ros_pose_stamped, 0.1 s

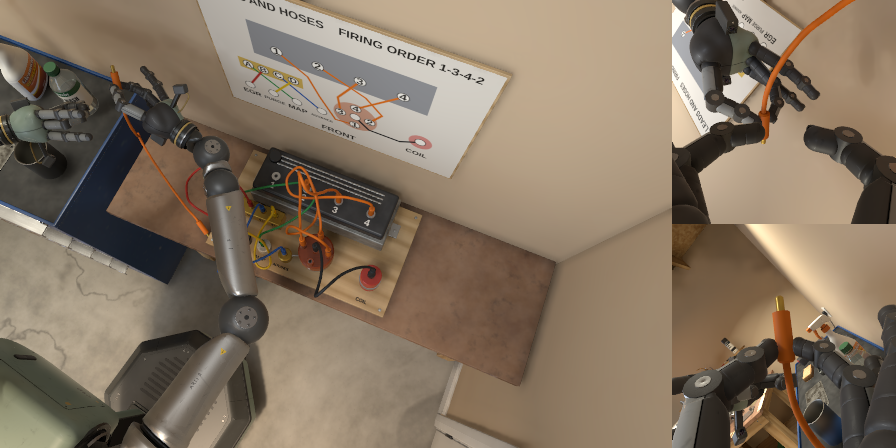R 671 247 424, 1 97 25, 74 16 -66, 7, tips 0 -12 143, 23 80 144, 0 12 145, -23 78 145. L 602 294 392, 81 -56 -17, 36 71 -61, 28, tips 0 24 128, 23 -103 129, 0 -22 131, -23 -98 133. Base. Camera 435 -447 1309, 25 16 -96, 54 -84 0
right_pose: {position: {x: 0.6707, y: 0.2471, z: 0.4237}, orientation: {x: -0.564, y: -0.243, z: -0.323, w: 0.720}}
right_gripper: {position: 0.0069}
right_thumb: {thumb_x: 0.0000, thumb_y: -0.0121, thumb_z: 0.1431}
right_index: {index_x: 0.0230, index_y: 0.0803, index_z: 0.1444}
right_middle: {middle_x: 0.0000, middle_y: 0.0124, middle_z: 0.1454}
right_ring: {ring_x: -0.0230, ring_y: 0.0779, ring_z: 0.1449}
left_pose: {position: {x: 0.6020, y: 0.2940, z: 0.3922}, orientation: {x: -0.024, y: 0.763, z: -0.383, w: 0.520}}
left_gripper: {position: 0.0284}
left_thumb: {thumb_x: 0.0000, thumb_y: 0.0242, thumb_z: 0.1283}
left_index: {index_x: 0.0230, index_y: -0.1027, index_z: 0.1289}
left_middle: {middle_x: 0.0000, middle_y: -0.0219, middle_z: 0.1306}
left_ring: {ring_x: -0.0230, ring_y: -0.0980, ring_z: 0.1332}
base: {forward: 0.0000, left: 0.0000, turn_left: 0.000}

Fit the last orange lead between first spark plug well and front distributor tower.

right_pose: {position: {x: 0.6792, y: 0.2552, z: 0.4649}, orientation: {x: -0.605, y: -0.174, z: -0.372, w: 0.682}}
right_gripper: {position: 0.0000}
right_thumb: {thumb_x: 0.0000, thumb_y: 0.0255, thumb_z: 0.1159}
right_index: {index_x: 0.0230, index_y: 0.0804, index_z: 0.1443}
right_middle: {middle_x: 0.0000, middle_y: -0.0396, middle_z: 0.0965}
right_ring: {ring_x: -0.0230, ring_y: 0.0780, ring_z: 0.1449}
left_pose: {position: {x: 0.6005, y: 0.2948, z: 0.3924}, orientation: {x: -0.023, y: 0.764, z: -0.383, w: 0.519}}
left_gripper: {position: 0.0287}
left_thumb: {thumb_x: 0.0000, thumb_y: 0.0248, thumb_z: 0.1280}
left_index: {index_x: 0.0230, index_y: -0.1020, index_z: 0.1292}
left_middle: {middle_x: 0.0000, middle_y: -0.0228, middle_z: 0.1304}
left_ring: {ring_x: -0.0230, ring_y: -0.1001, ring_z: 0.1311}
